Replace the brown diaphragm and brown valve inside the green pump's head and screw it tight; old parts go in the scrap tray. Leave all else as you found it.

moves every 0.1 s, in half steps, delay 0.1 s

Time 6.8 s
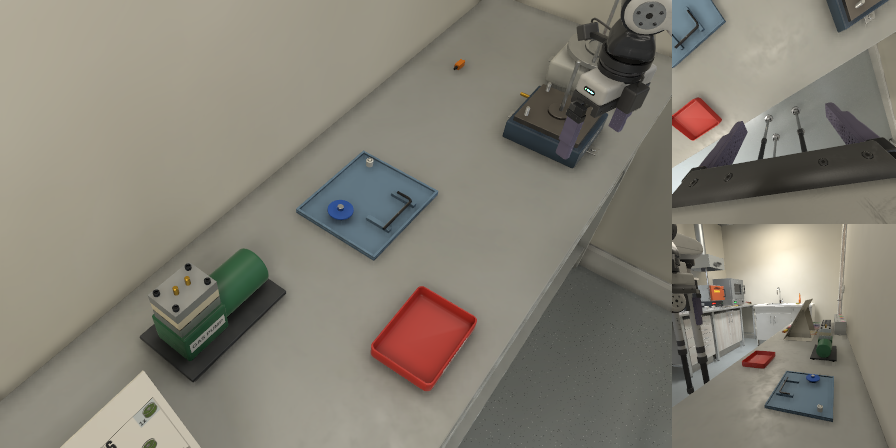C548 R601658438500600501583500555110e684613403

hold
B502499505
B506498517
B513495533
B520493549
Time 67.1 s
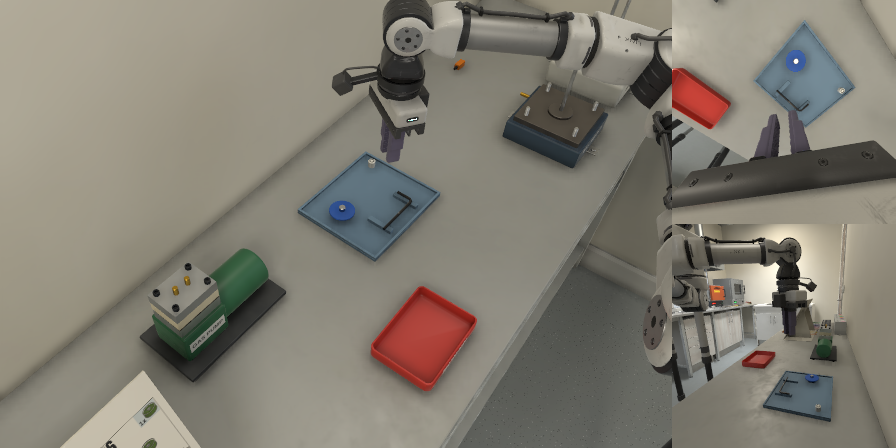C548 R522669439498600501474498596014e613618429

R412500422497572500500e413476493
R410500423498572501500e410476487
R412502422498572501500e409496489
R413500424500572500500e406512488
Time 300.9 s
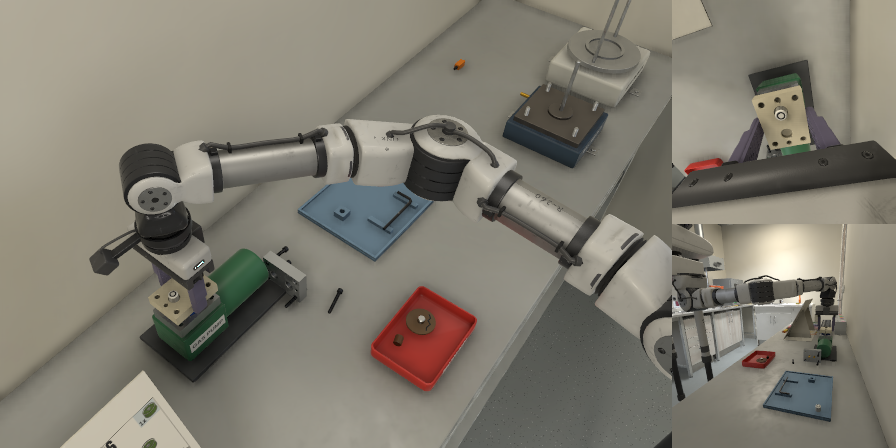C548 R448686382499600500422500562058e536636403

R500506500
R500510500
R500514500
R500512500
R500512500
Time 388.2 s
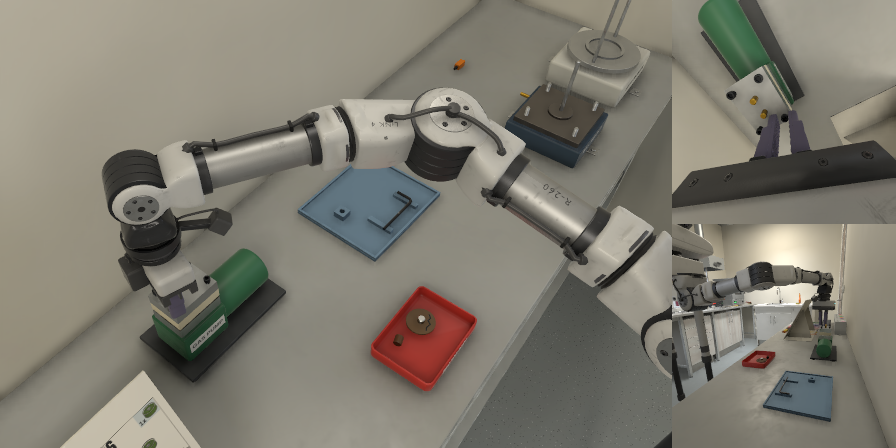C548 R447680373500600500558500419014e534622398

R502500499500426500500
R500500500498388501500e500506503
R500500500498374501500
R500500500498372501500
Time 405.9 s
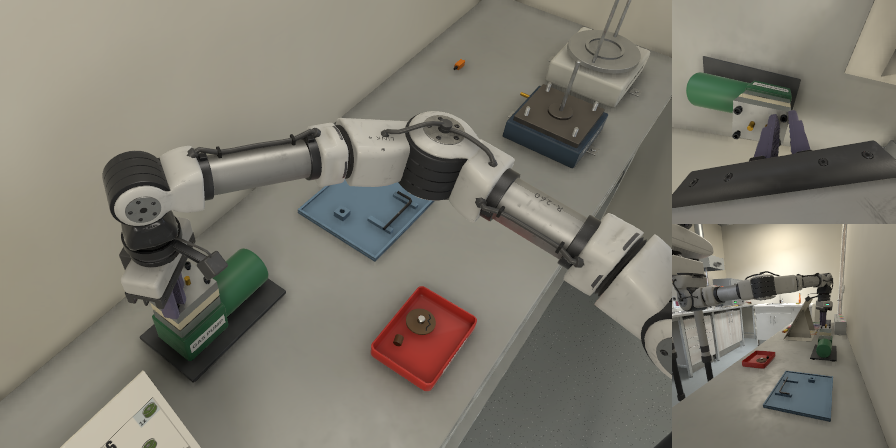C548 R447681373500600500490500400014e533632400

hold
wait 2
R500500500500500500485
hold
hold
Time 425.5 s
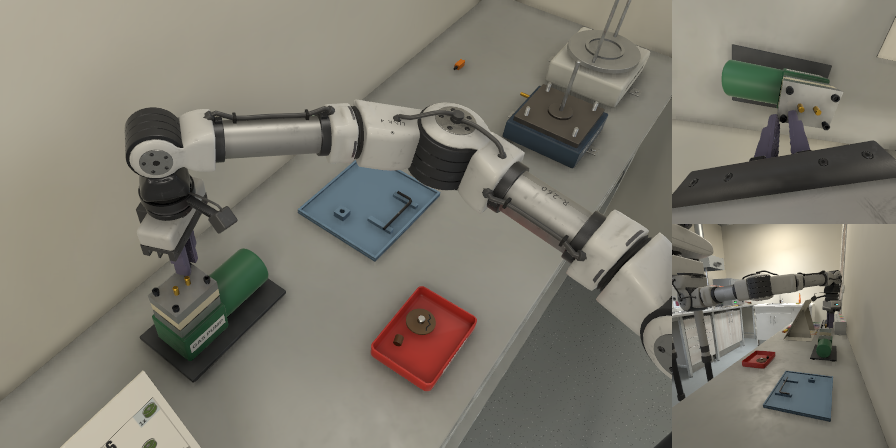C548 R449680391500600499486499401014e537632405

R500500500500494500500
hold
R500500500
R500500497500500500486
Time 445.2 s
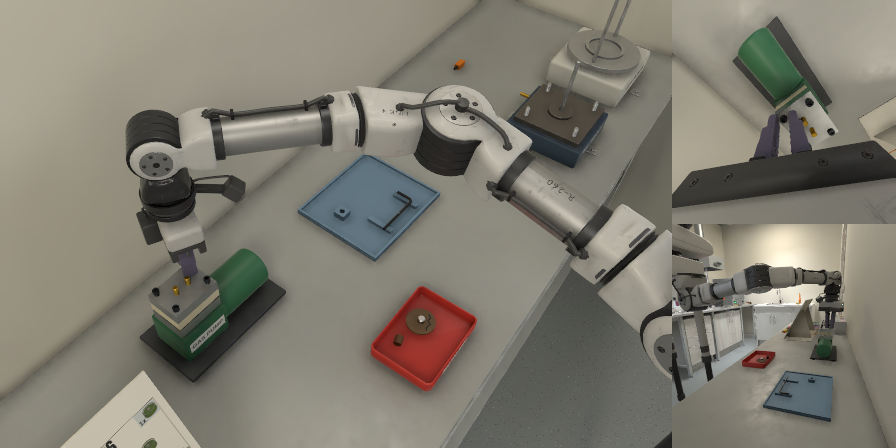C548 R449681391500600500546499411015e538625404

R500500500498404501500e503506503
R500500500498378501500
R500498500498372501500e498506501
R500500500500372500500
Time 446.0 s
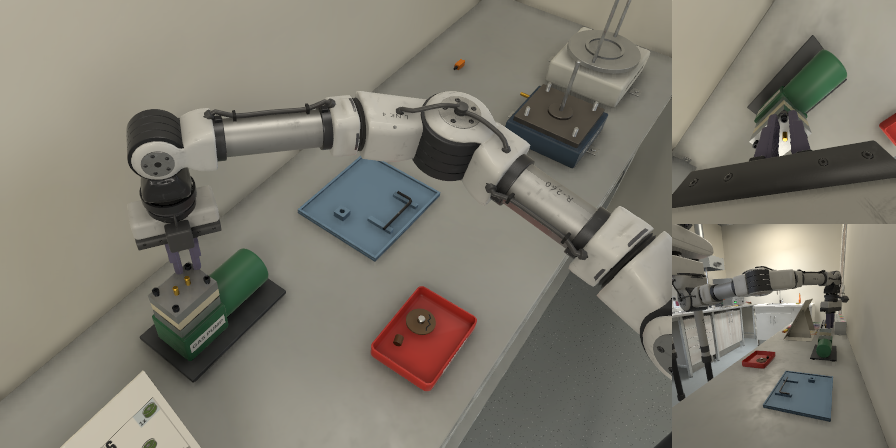C548 R449681391499600500590501544015e538628405

R500500500500370500500e497504500
R500500500497370500500
R500500500497372500500e500506500
R500502500498372501500
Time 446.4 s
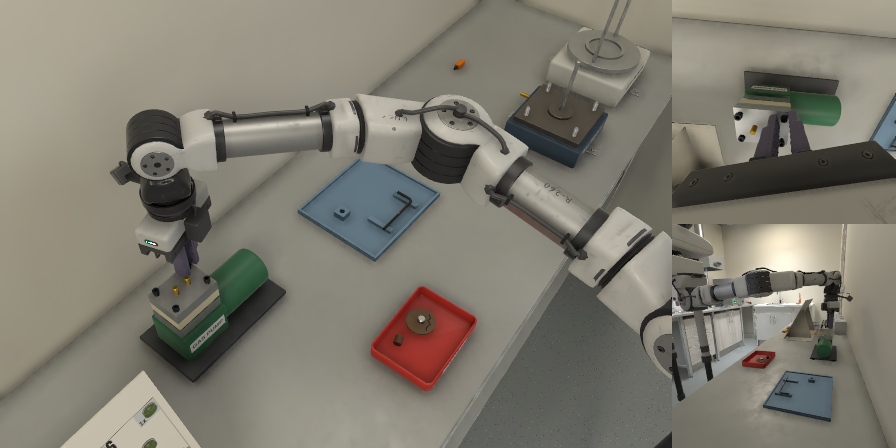C548 R449681391500600499522501597015e538629405

R500500500500372500500e499500498
R500500500500370500500
R500500500500370500500e499498498
R500502500498370501500
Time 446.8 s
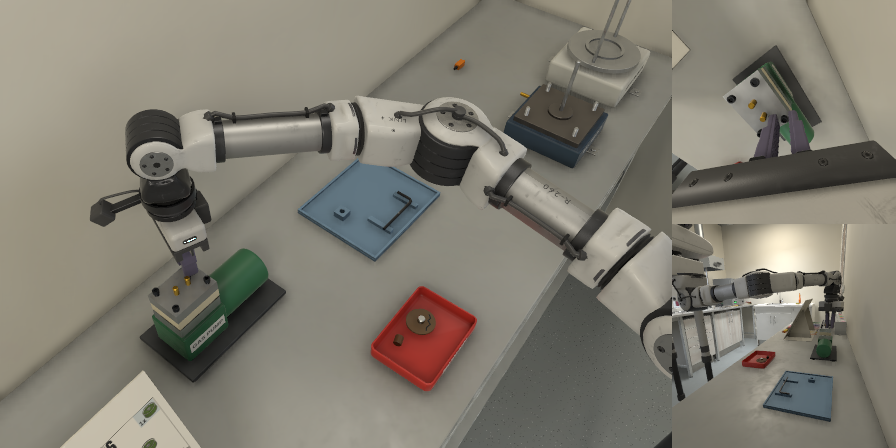C548 R449681391500600500438500578015e538630405

R500500500498372501500
R500500500498372501500e498504501
R500500500500372500500
R500498500500370500500
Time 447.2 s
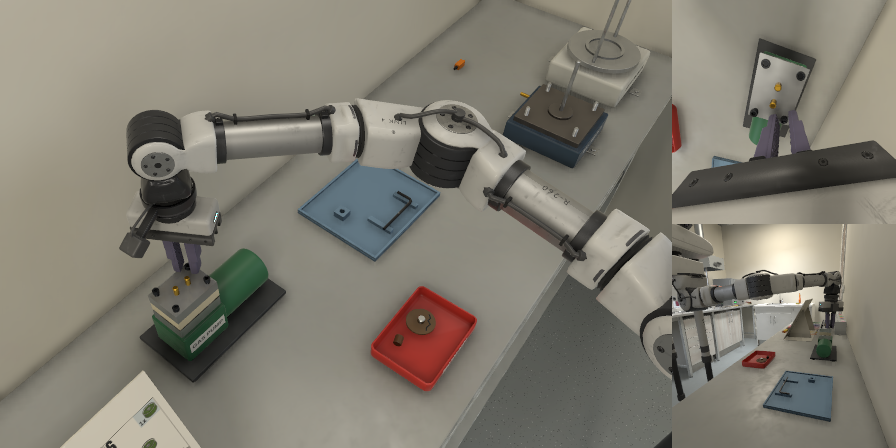C548 R449681391500600499400500501015e538632405

R499500498498370501500e500502500
R500500500497372500500
R500500500500372500500
R500500500500370500500e503502500
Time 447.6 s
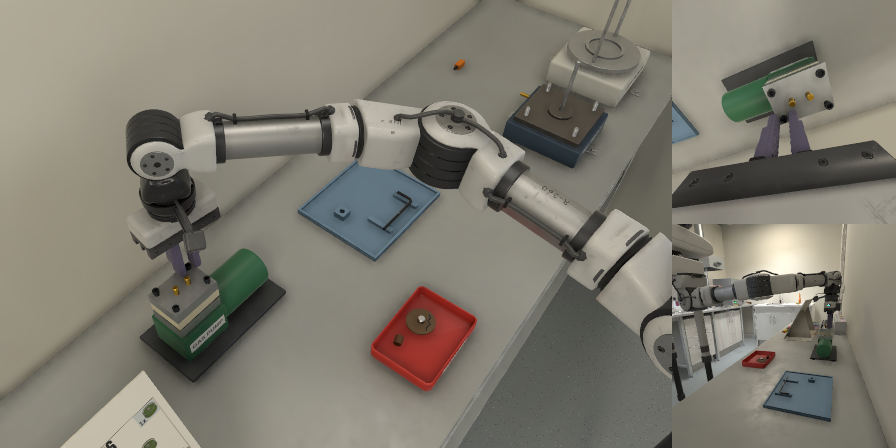C548 R449681391500600499436500423015e538632405

R500502500498378501500
R500500500498422501500
R500500500500468500500
R500500500500494500500
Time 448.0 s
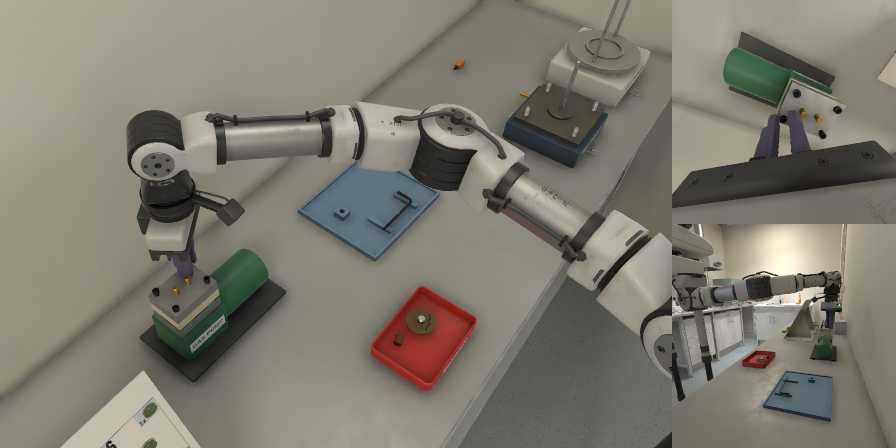C548 R449681391500600500499500400015e538633405

hold
hold
R500500500500500500485
hold
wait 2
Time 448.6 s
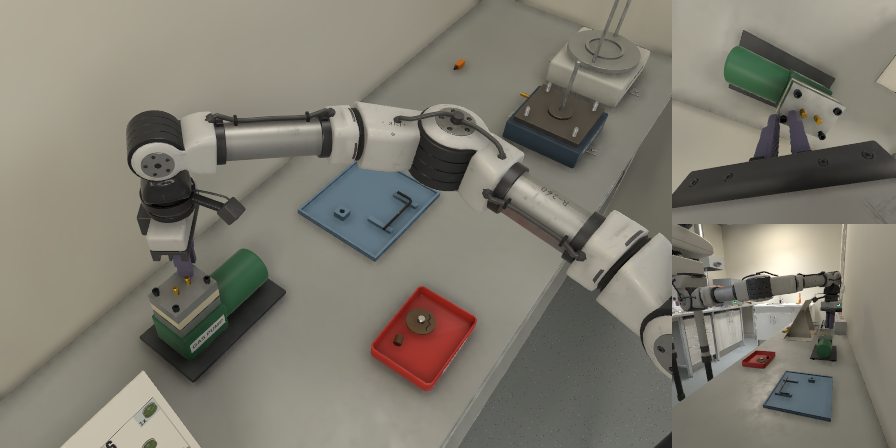C548 R449681391500600500500500400015e538633405

hold
hold
R500500500500528500500
R500500500500574500500e500494500
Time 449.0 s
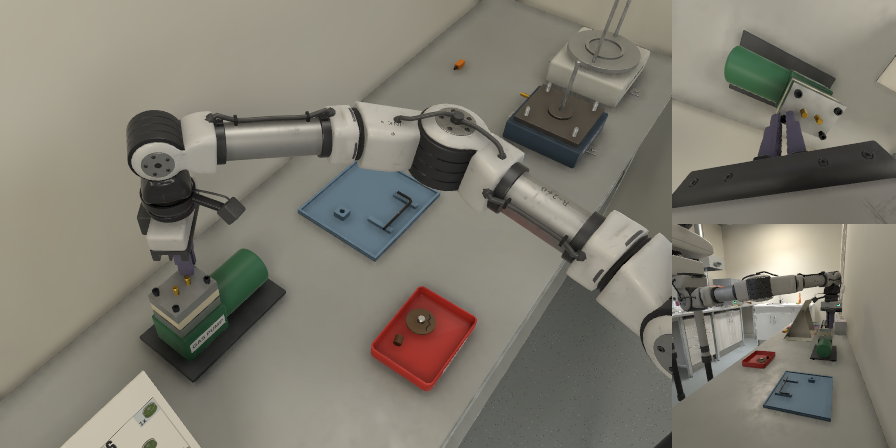C548 R449681391500600500499500400008e538633405

R500500500502612499500
R500500500502626499500e502492499
R499500498502628499500
R499500498502628499500e502496499
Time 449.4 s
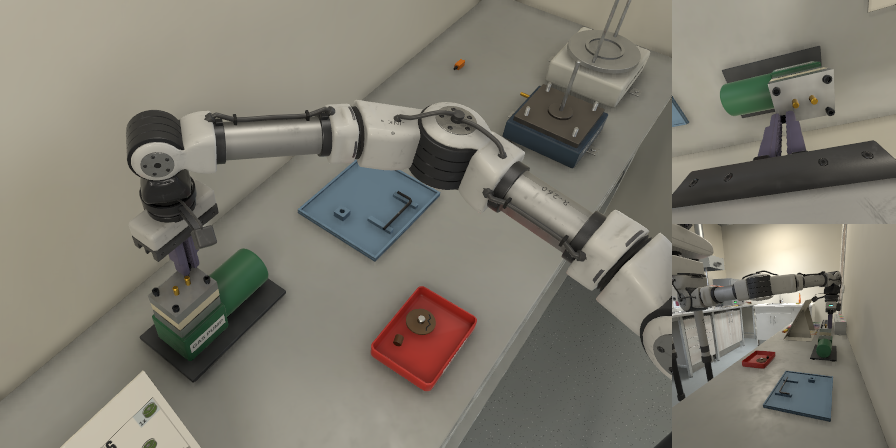C548 R449681391500600500431500428008e538632405

R499500498502630499500
R499500498502630499500e502494499
R499500498502628499500
R499500498503628500500e502492499
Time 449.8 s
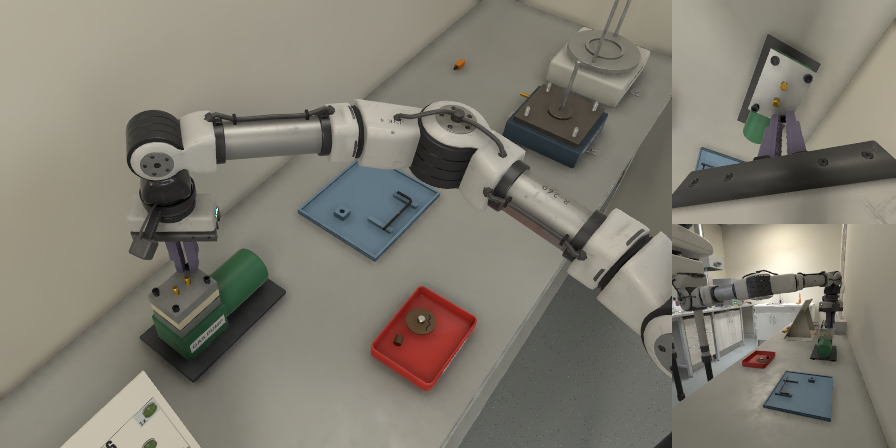C548 R449681391500600500400500509008e538632405

R499500498503630500500
R499500498500630500500e503492500
R499500498500628500500
R499500498500628500500
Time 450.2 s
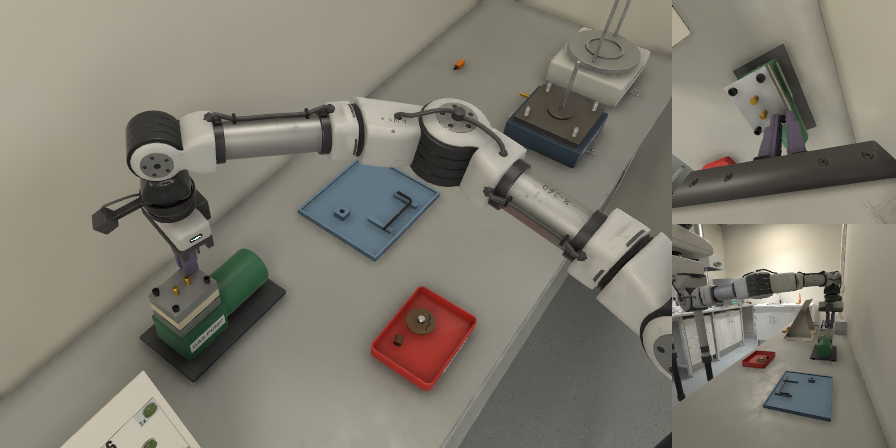C548 R449681391500600500444500583008e538631405

R499500498502628499500e502496499
R499500498503630500500
R499500498503630500500e502490499
R499498498501630502500
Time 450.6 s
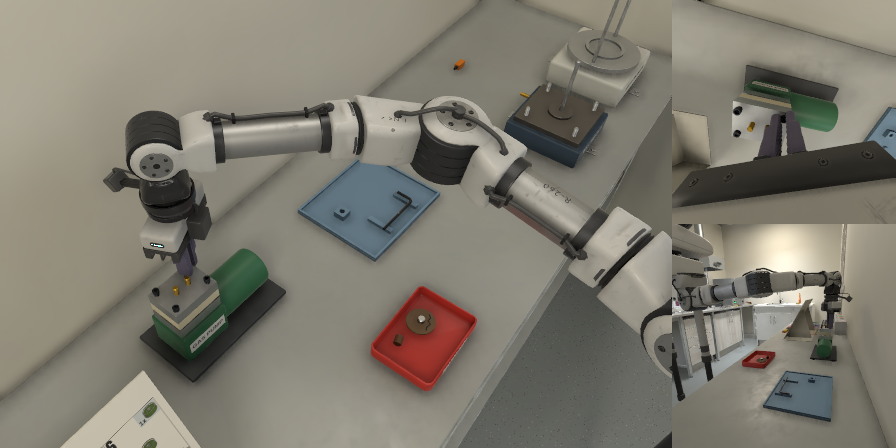C548 R449681391500600500530500595008e538630405

R499498498500628500500e502492499
R499498498500628500500
R499498498501628502500e500490500
R499498498503630500500
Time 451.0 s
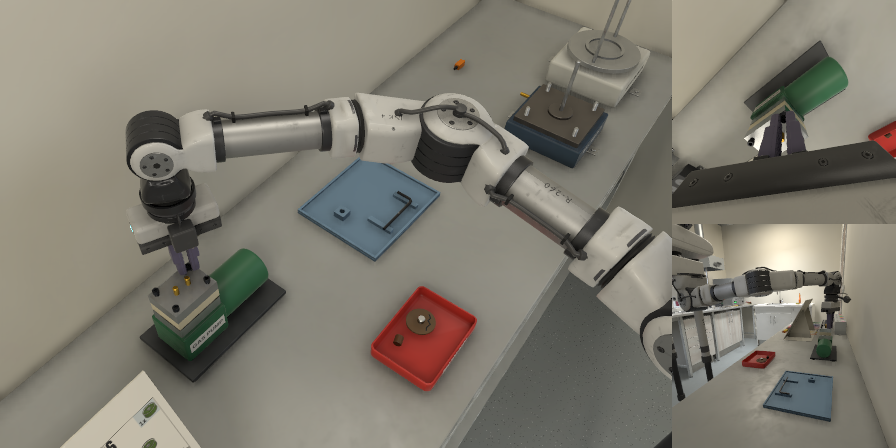C548 R449681391500600500593500537008e538629404

R500498500502630499500e500488497
R500498500500628500500
R499498498501628502500e503490500
R499498498503628500500
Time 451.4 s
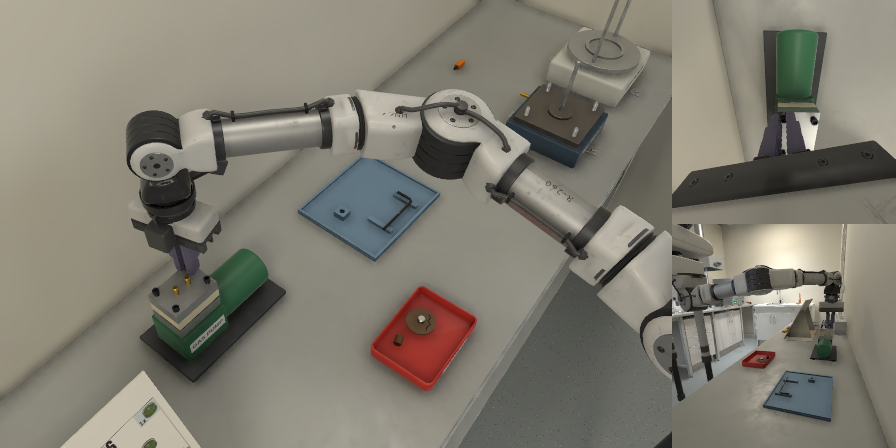C548 R449681391500600499587500451008e538627404

R499498498502602499500e502488496
R500498500500556500500
hold
hold
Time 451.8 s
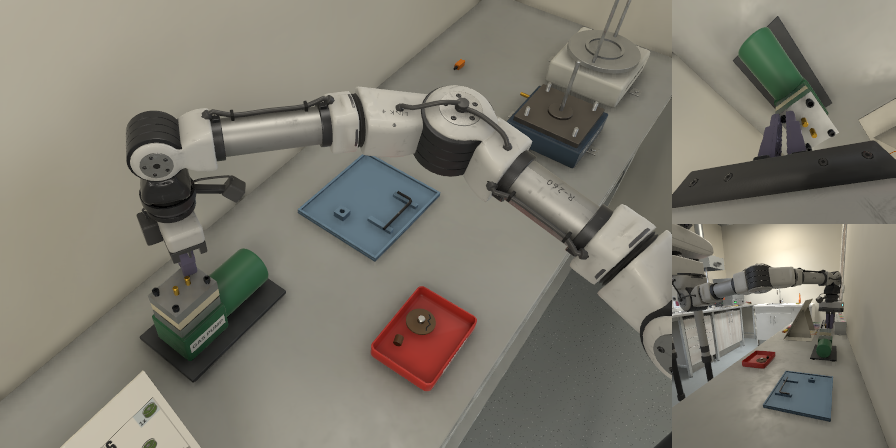C548 R449681391500600500546500411008e538625404

hold
R499498498500500500510
R499498498500500500506
hold
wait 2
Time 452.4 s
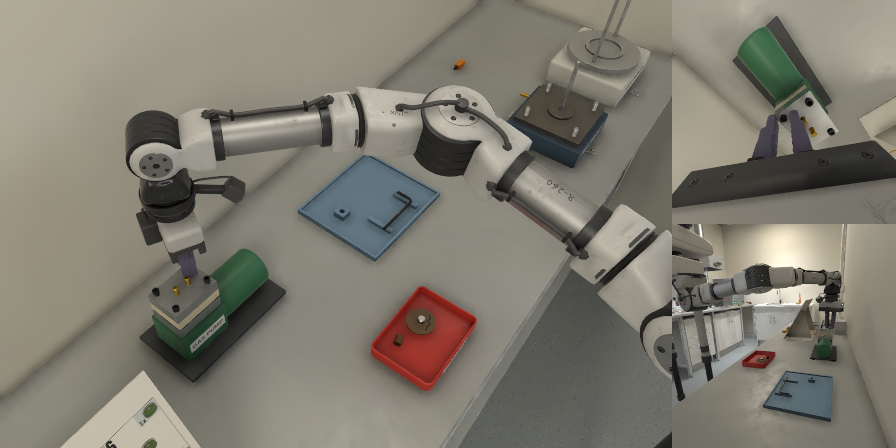C548 R449681391500600500545500411018e538625404

R501502502
R501502502500476500500
R501500502500436500500
R500500500498402501500e500506503
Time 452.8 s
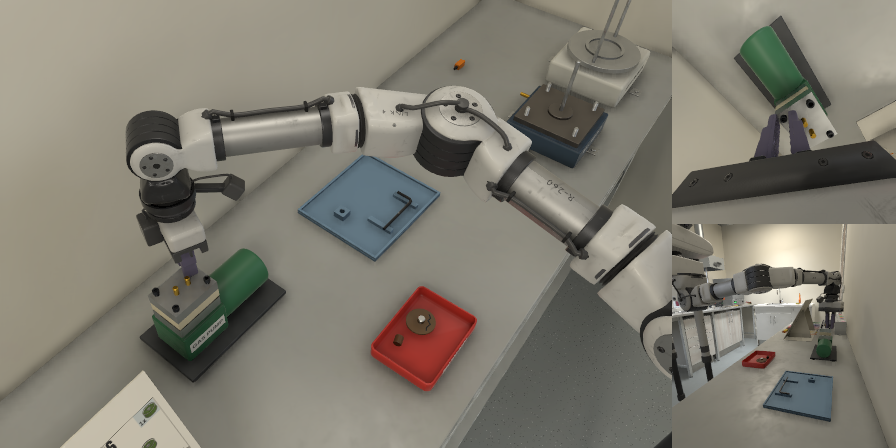C548 R449681391500600500555500416014e538626404

R500500500498390501500
R500500500498388501500
R500500500500388500500e497508500
R500500500500388500500
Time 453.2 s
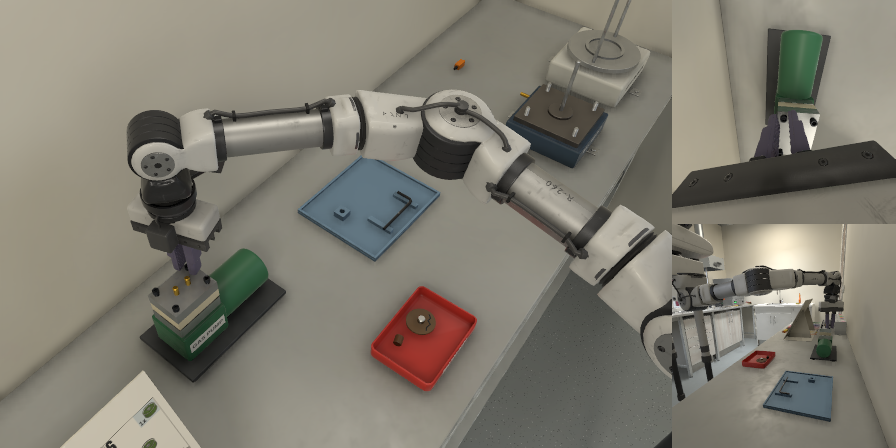C548 R449681391500600499597500476014e538627405

R500500500500388500500e500504500
R500502500497388500500
R500500500499388498500e497500497
R500500500500388500500
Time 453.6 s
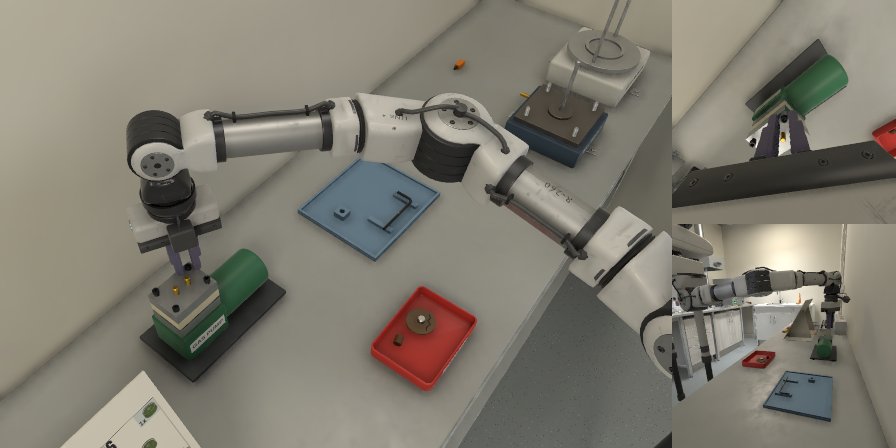C548 R449681391500600499586500551014e538629405

R500498500498390501500
R500500500498412501500
R500502500500452500500e500498500
hold
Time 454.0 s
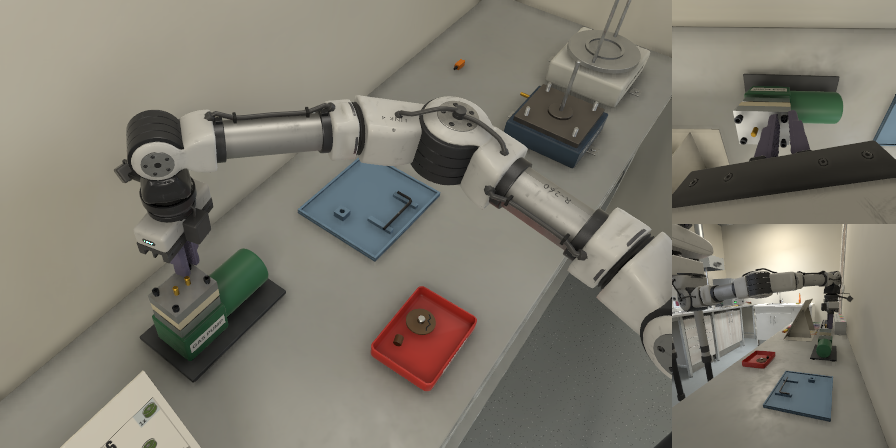C548 R449681391500600500535501594014e538630405

hold
hold
R500500500500502500486
hold
R500498500500500500500
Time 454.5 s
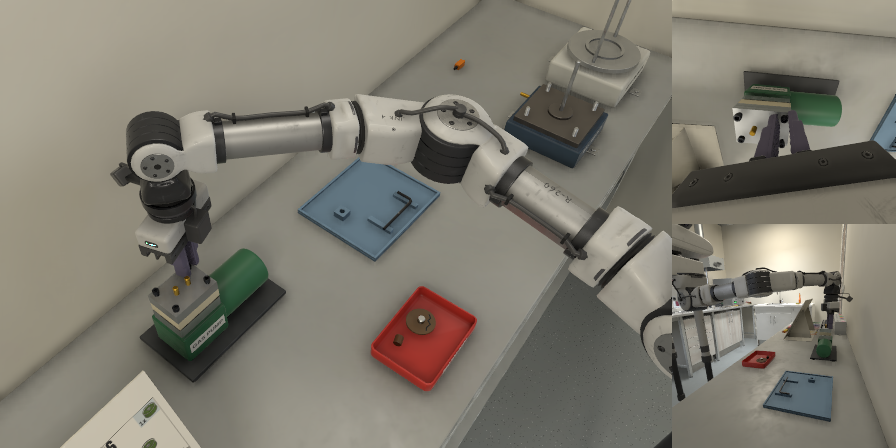C548 R449681391500600500533500594014e538629405

hold
hold
hold
R499500498500508500500
R499500498500542500500
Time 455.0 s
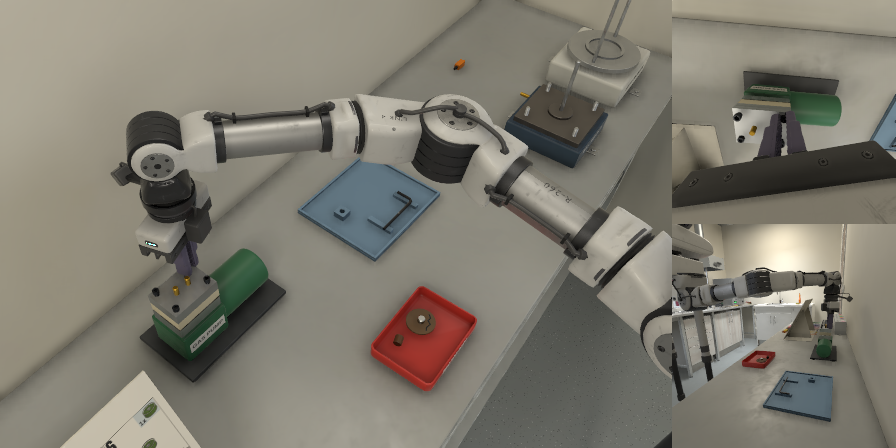C548 R449681391500600500533500594009e538629405

R499500498500582500500
R500500500500606500500e503492500
R500500500500612500500
R500500500502612499500
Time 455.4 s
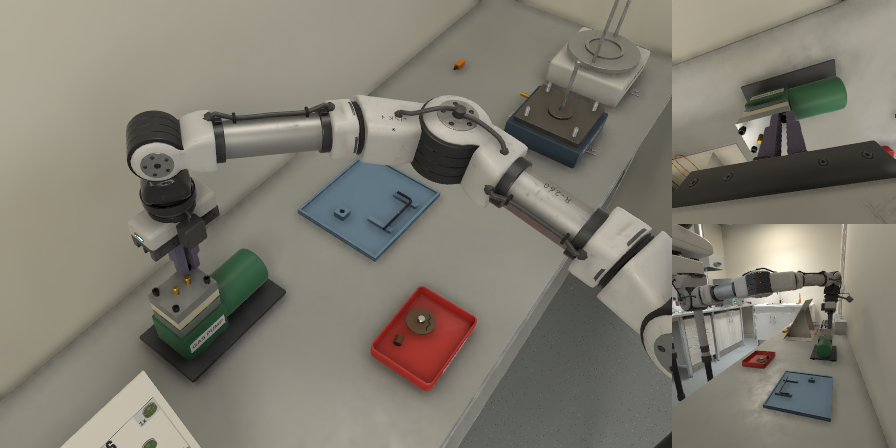C548 R449681391500600500572500569009e538629405

R499500498502612499500e500492497
R499500498502612499500
R500500500503612500500
R500500500503612500500e503492500
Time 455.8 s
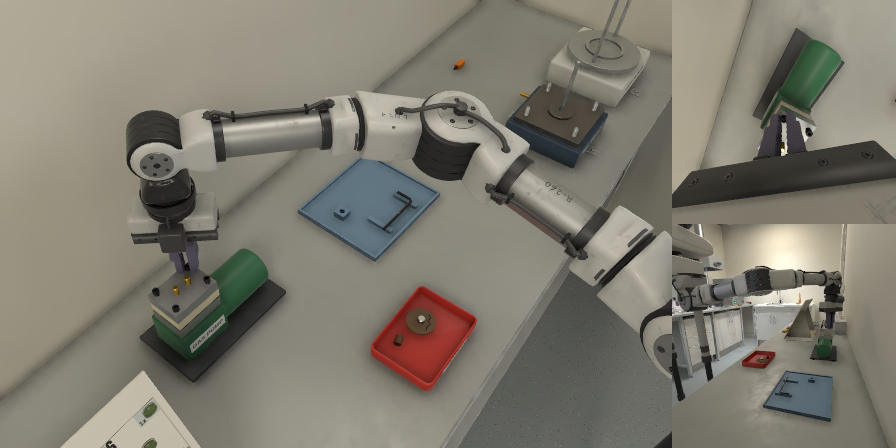C548 R449681391500600499600500498009e538628404

R500500500500612500500
R500500500500612500500
R500500500500604500500e502488499
R500500500502568499500
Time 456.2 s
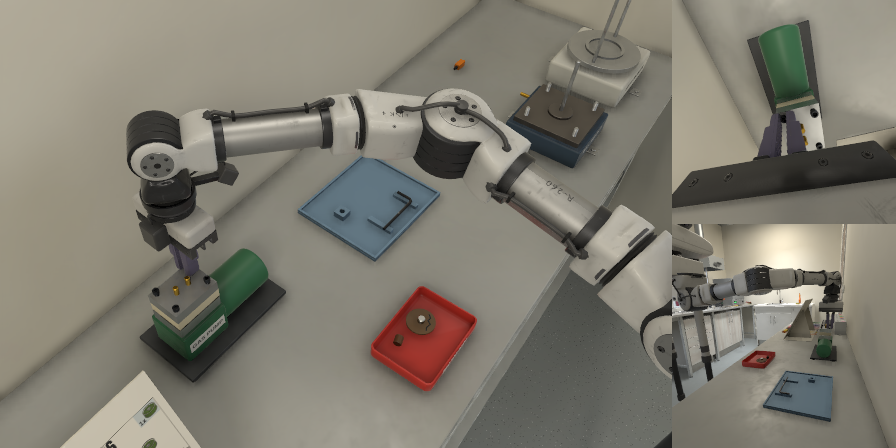C548 R449681391500600499570500429009e538627404

R500500500502530499500
R500500500500506500500
hold
hold
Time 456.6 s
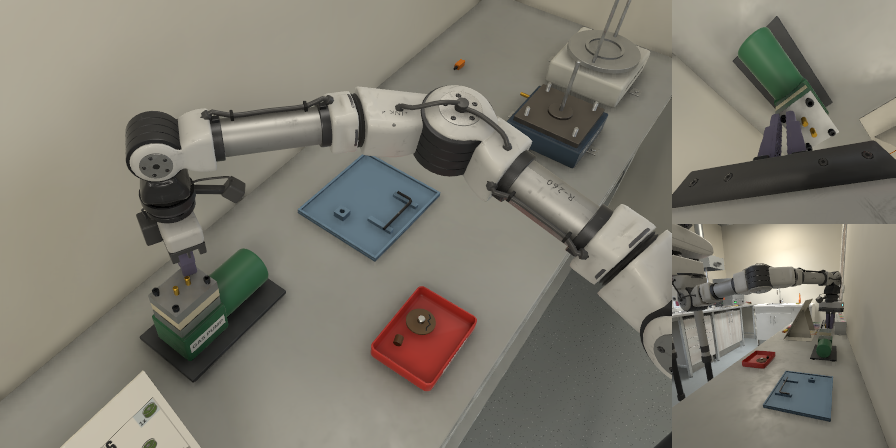C548 R449681391500600500545500411008e538625404

R500500500500500500510
R500500500500500500506
hold
hold
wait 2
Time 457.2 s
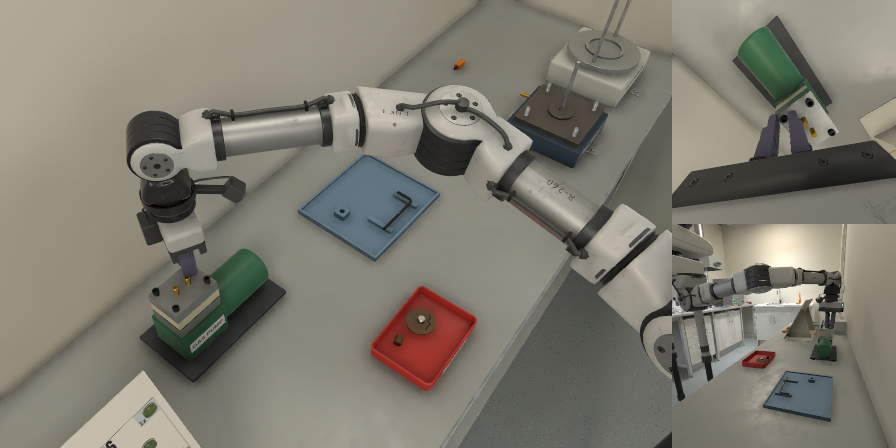C548 R449681391500600500545500411014e538625404

R500496500500474500500
R500490500500430500500
R500486500500396500500
R500484500498382501500e500498500
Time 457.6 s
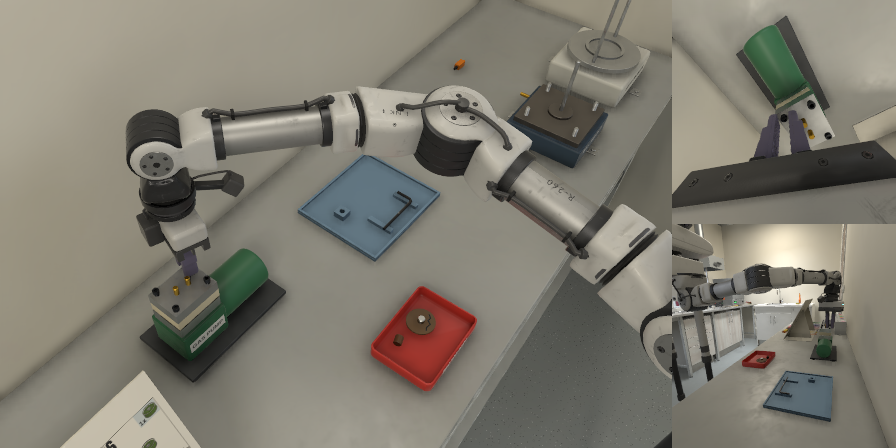C548 R449680391500600500563500422014e538626404

R499486498497380500500e500496497
R497486497500380500500e496498495
R495492491500380500500e492504493
R491496489498380501500e488506492
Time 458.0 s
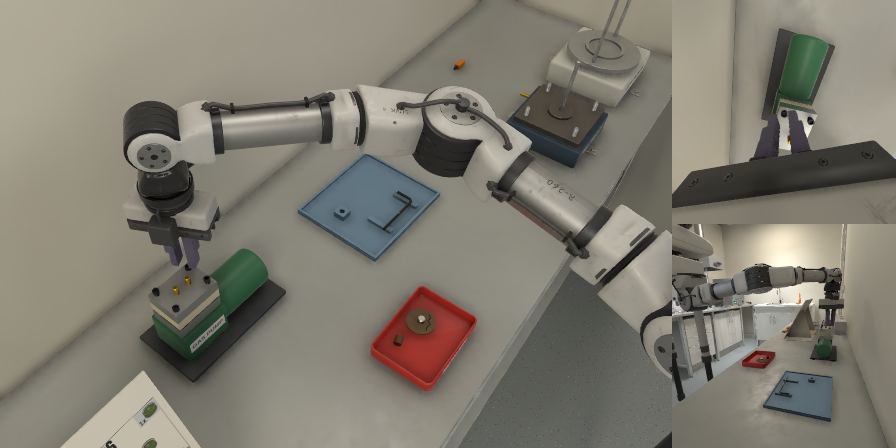C548 R449677391500600500600500493014e538626404

R489498486497380500500e487506487
R487498484500380500500e486506486
R487500484500380500500e489506486
R487500484498380501500e487506487
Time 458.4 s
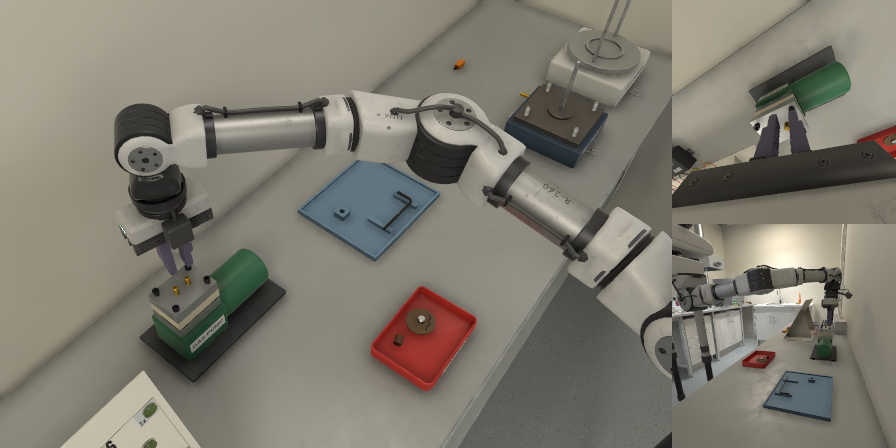C548 R447677388500600500572500569014e536627401

R487500484497380500500e485508484
R486500483500380500500e486506483
R486500483500380500500e489504483
R486500483498380501500e487504484
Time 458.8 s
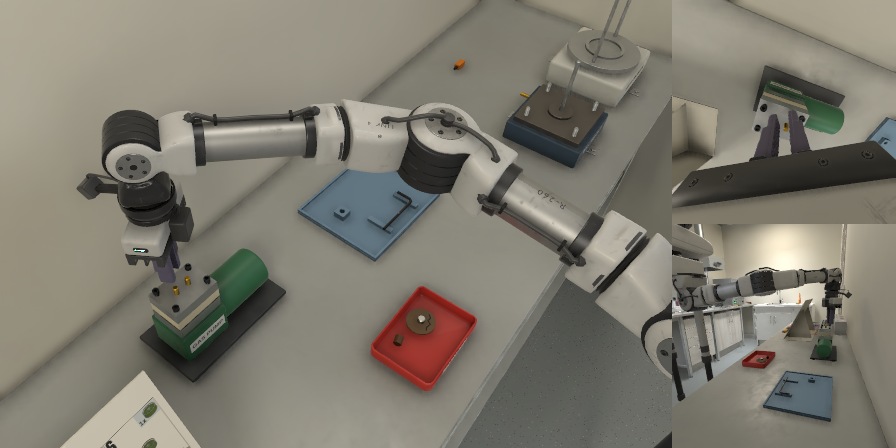C548 R444677385500600499498501600014e533628398

R486500483498380501500e487502484
R487502484500380500500e486506483
R489500486500380500500e486504483
R490502488498380501500e487506487
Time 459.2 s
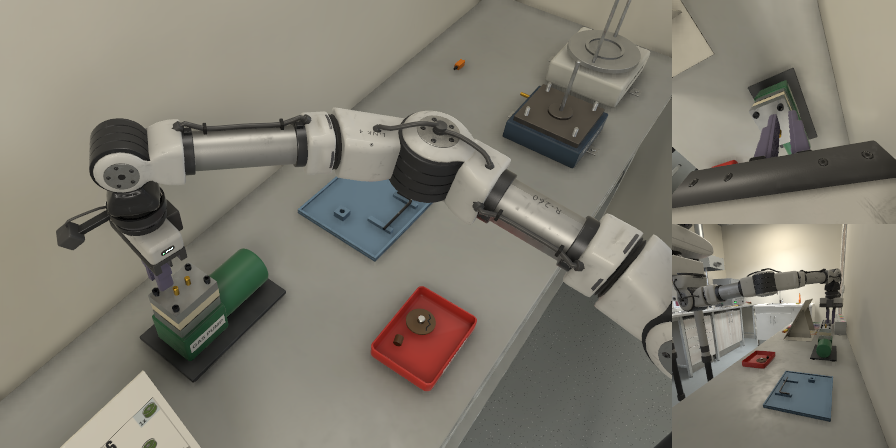C548 R441677382500600500425500566014e530629395

R492504491498380501500e494504492
R495506494498380501500e496504495
R497506497500380500500e497504497
R499506498500380500500
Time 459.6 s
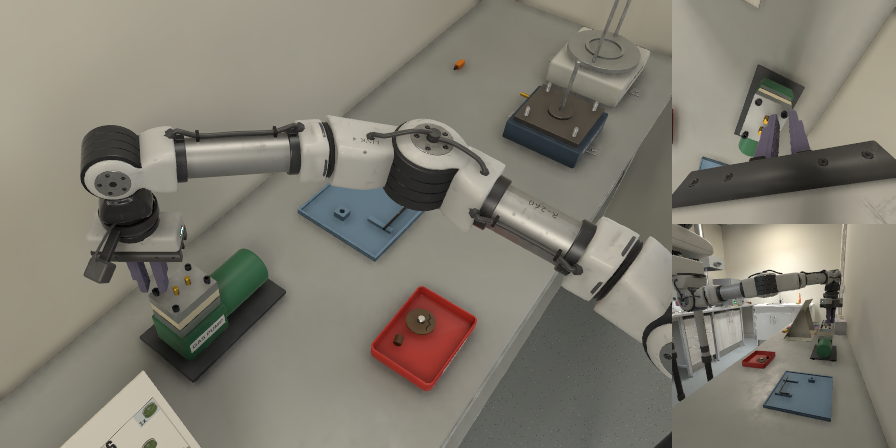C548 R440677380500600499401500488014e529630393

R499506498498380501500
R500508500497380500500e500504500
R501508502498380501500e500498503
R500506500500380500500e503498500
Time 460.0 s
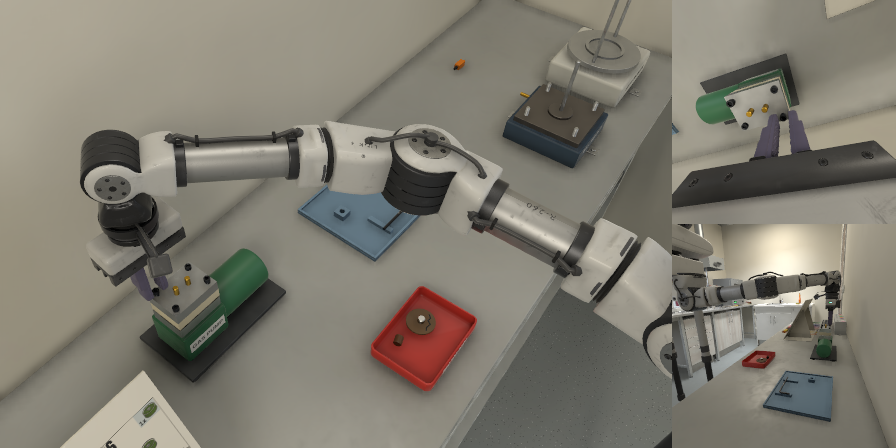C548 R440679380500600499442499419014e528632393

R500504500500404500500
R500502500500448500500
hold
R500500500
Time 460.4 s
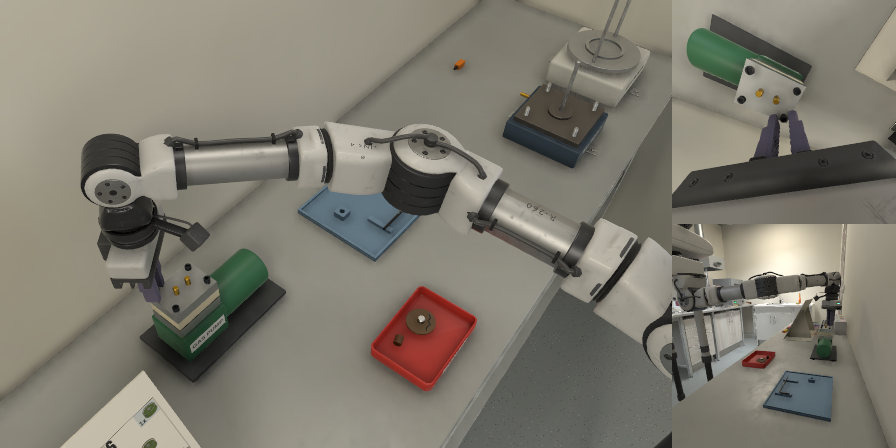C548 R439680380500600500502500400014e528632393

hold
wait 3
R500500500500500500486
hold
hold
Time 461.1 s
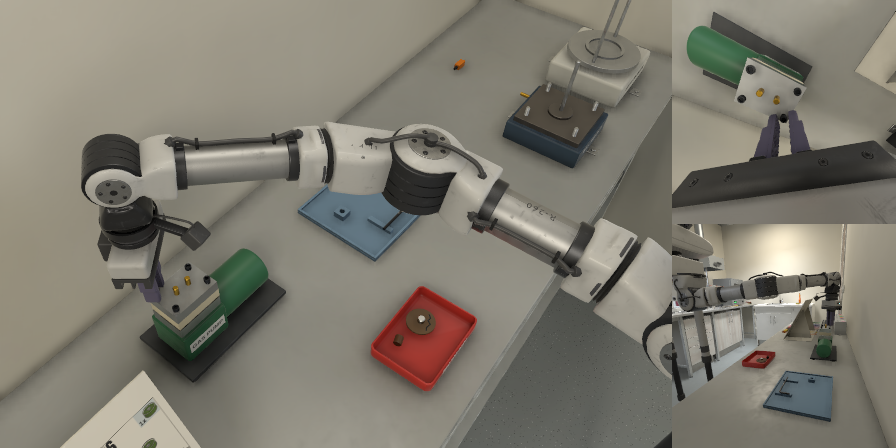C548 R439680379500600500502500400014e528632393

hold
hold
hold
R500500500500528500500
R500500500500574500500
